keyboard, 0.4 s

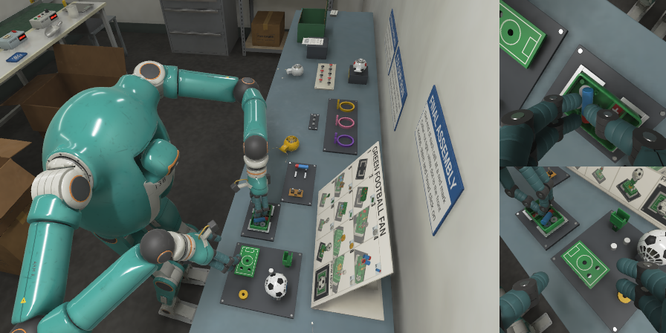R -110 783 455, 51 77 39, 60 1 -80, 68, tips 0 -43 146, 12 42 146, -12 42 146. L -22 865 637, -1 97 -25, -34 23 91, 1, tips 0 10 145, 12 -9 146, -12 -8 146. Base. Camera 936, -4 72 70, 100 6 0

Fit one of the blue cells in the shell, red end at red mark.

L> f14 k2 q1 l1 z14 thumb 0 2 0 index 0 -2 0 middle 0 -2 0
